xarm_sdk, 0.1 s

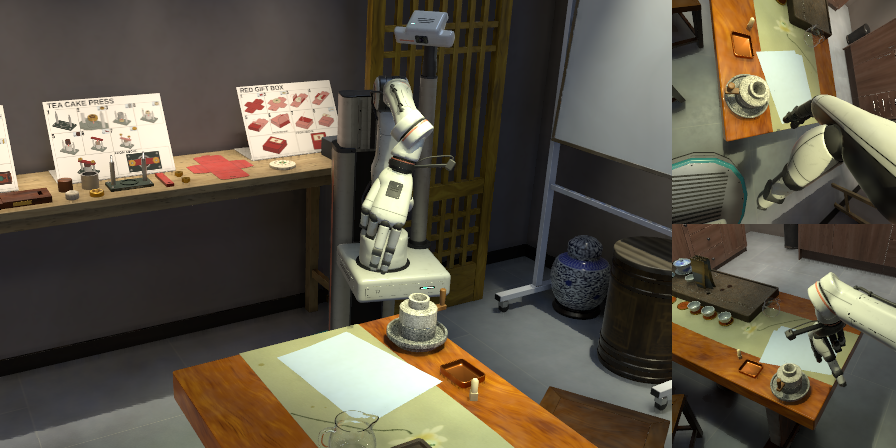R 478 -118 199, -42 -2 -91, 80 -48 -36, 136, tips 21 -16 175, 34 149 177, 9 149 178, -14 57 94, -31 55 85. Camera 2177 -654 926, -91 21 -36, 22 97 2
arm.set_servo_cartesian([478.0, -118.2, 199.4, -158.4, 12.3, 64.2])
arm.set_gripper_position(850)
arm.move_thumb(21.4, -15.8, 175.2)
arm.move_index(34.0, 148.9, 176.9)
arm.move_middle(8.8, 149.1, 178.0)
arm.move_ring(-13.7, 56.6, 93.6)
arm.move_little(-30.5, 55.2, 84.5)

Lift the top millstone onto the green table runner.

arm.set_servo_cartesian([490.9, -101.3, 192.6, -157.9, 7.9, 78.3])
arm.move_thumb(21.2, -15.5, 175.3)
arm.move_index(34.1, 149.1, 177.1)
arm.move_little(-30.3, 55.1, 84.3)
